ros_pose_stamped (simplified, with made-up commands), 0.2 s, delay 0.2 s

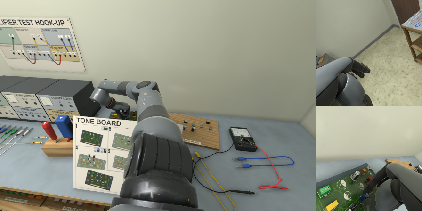R 356 -734 42, -1 -5 -100, -83 -56 4, 0, tips 16 35 123, 24 56 125, 6 45 64, -13 42 57. L 556 242 384, 0 0 -100, -100 0 0, 96, tips 17 13 122, 29 -106 123, 6 -107 125, -18 -107 121. Base. Head -83 35. Camera 61 -87 608, 10 -81 -58, -99 -12 0
right_pose: {position: {x: 0.3562, y: -0.7343, z: 0.0421}, orientation: {x: 0.882, y: -0.471, z: 0.007, w: 0.024}}
right_gripper: {position: 0.0000}
right_thumb: {thumb_x: 0.0156, thumb_y: 0.0349, thumb_z: 0.1229}
right_index: {index_x: 0.0243, index_y: 0.0564, index_z: 0.1247}
right_middle: {middle_x: 0.0056, middle_y: 0.0448, middle_z: 0.0636}
right_ring: {ring_x: -0.0135, ring_y: 0.0421, ring_z: 0.0572}
left_pose: {position: {x: 0.5561, y: 0.2415, z: 0.3837}, orientation: {x: 0.707, y: -0.707, z: 0.000, w: 0.000}}
left_gripper: {position: 0.0960}
left_thumb: {thumb_x: 0.0169, thumb_y: 0.0127, thumb_z: 0.1219}
left_index: {index_x: 0.0291, index_y: -0.1060, index_z: 0.1235}
left_middle: {middle_x: 0.0056, middle_y: -0.1069, middle_z: 0.1246}
left_ring: {ring_x: -0.0180, ring_y: -0.1070, ring_z: 0.1210}
base: {forward: 0.0000, left: 0.0000, turn_left: 0.000}
head: {pan: -1.450, tilt: 0.619}

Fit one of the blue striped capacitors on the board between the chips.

right_pose: {position: {x: 0.3563, y: -0.7344, z: 0.0369}, orientation: {x: 0.882, y: -0.470, z: 0.007, w: 0.024}}
right_thumb: {thumb_x: 0.0197, thumb_y: 0.0449, thumb_z: 0.1199}
right_index: {index_x: 0.0233, index_y: 0.0459, index_z: 0.1207}
right_middle: {middle_x: 0.0056, middle_y: 0.0443, middle_z: 0.0642}
right_ring: {ring_x: -0.0135, ring_y: 0.0430, ring_z: 0.0562}
left_pose: {position: {x: 0.5560, y: 0.2417, z: 0.3837}, orientation: {x: 0.707, y: -0.707, z: 0.000, w: 0.000}}
head: {pan: -1.447, tilt: 0.619}
